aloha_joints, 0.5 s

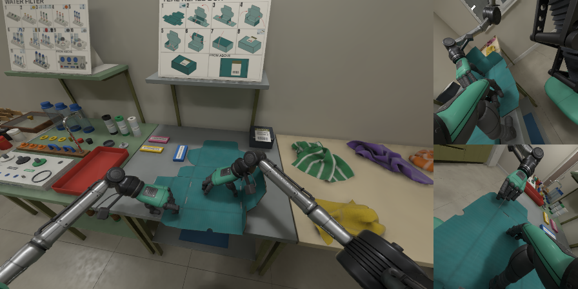R joints 38 17 -46 80 66 -71 -53, 458 18 14, 2 3 -100, 2 100 3, 96, tips 15 -13 122, 21 106 124, 3 109 124, -13 107 122, -28 103 103. L joints 7 43 -16 96 91 -79 -82, 368 207 2, 0 -20 -98, 3 98 -20, 28, tips 16 -17 107, 16 -77 108, 6 -44 74, -10 -40 66, -22 -39 60. Torso joints 352. Base. Head 4 38. Camera 97 5 560, 77 6 -63, 7 -100 0
[0.123, 0.755, -0.273, 1.672, 1.584, -1.375, -1.434, 0.29, 0.016, -0.017, 0.107, 0.016, -0.077, 0.108, 0.006, -0.044, 0.074, -0.010, -0.040, 0.066, -0.022, -0.039, 0.060, 0.663, 0.294, -0.807, 1.397, 1.145, -1.231, -0.930, 1.00, 0.015, -0.013, 0.122, 0.021, 0.106, 0.124, 0.003, 0.109, 0.124, -0.013, 0.107, 0.122, -0.028, 0.103, 0.103, 0.352, 0.000, 0.000, 0.000, 0.071, 0.656]

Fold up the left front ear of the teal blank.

[0.134, 0.745, -0.279, 1.647, 1.588, -1.382, -1.447, 0.32, 0.015, -0.014, 0.107, 0.016, -0.076, 0.107, 0.006, -0.044, 0.075, -0.010, -0.041, 0.067, -0.021, -0.039, 0.060, 0.661, 0.284, -0.817, 1.361, 1.136, -1.224, -0.936, 0.94, 0.016, -0.008, 0.123, 0.020, 0.106, 0.124, 0.004, 0.092, 0.127, -0.013, 0.106, 0.122, -0.028, 0.105, 0.102, 0.351, 0.000, 0.000, 0.000, 0.071, 0.656]
